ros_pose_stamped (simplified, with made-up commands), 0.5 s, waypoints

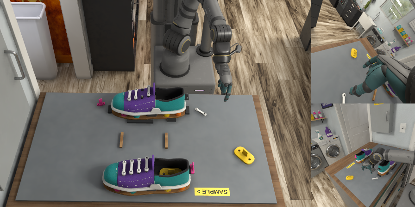R 429 155 1015, 2 -5 -100, 99 15 1, 43, tips 12 1 105, 12 77 105, 5 36 62. Base. Camera 1362 -111 1997, -67 1 -75, 1 100 1
pose: {position: {x: 0.4287, y: 0.1546, z: 1.0148}, orientation: {x: 0.652, y: 0.758, z: -0.013, w: 0.022}}
gripper: {position: 0.0429}
thumb: {thumb_x: 0.0124, thumb_y: 0.0014, thumb_z: 0.1048}
index: {index_x: 0.0124, index_y: 0.0775, index_z: 0.1053}
middle: {middle_x: 0.0053, middle_y: 0.0363, middle_z: 0.0625}
base: {forward: 0.0000, left: 0.0000, turn_left: 0.000}

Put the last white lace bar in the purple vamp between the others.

pose: {position: {x: 0.4102, y: 0.1017, z: 0.9179}, orientation: {x: 0.403, y: 0.906, z: -0.051, w: 0.120}}
thumb: {thumb_x: 0.0125, thumb_y: 0.0012, thumb_z: 0.1048}
index: {index_x: 0.0125, index_y: 0.0769, index_z: 0.1052}
middle: {middle_x: 0.0053, middle_y: 0.0363, middle_z: 0.0621}
base: {forward: 0.0000, left: 0.0002, turn_left: 0.000}
